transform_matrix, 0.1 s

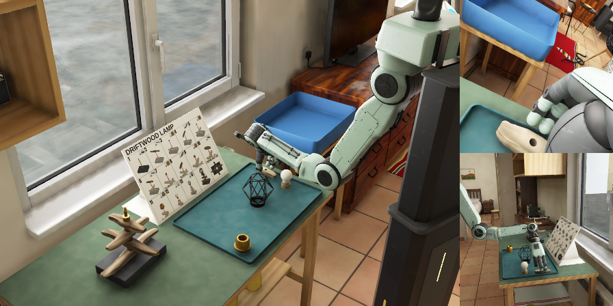R 652 6 41, 13 3 -99, 26 -97 0, 43, tips 20 25 149, 31 87 150, 8 87 150, -13 48 80. Base. Camera -765 1050 1196, 72 -45 -53, -53 -85 0
matrix: 0.956 0.261 0.133 0.652 0.259 -0.965 0.032 0.006 0.137 0.004 -0.991 0.041; gripper: 0.043; thumb: 0.020 0.025 0.149; index: 0.031 0.087 0.150; middle: 0.008 0.087 0.150; ring: -0.013 0.048 0.080
base: 0.000 0.000 0.000

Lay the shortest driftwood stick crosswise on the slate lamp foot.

matrix: 0.956 0.261 0.136 0.650 0.259 -0.965 0.033 0.010 0.140 0.004 -0.990 0.037; middle: 0.008 0.087 0.149
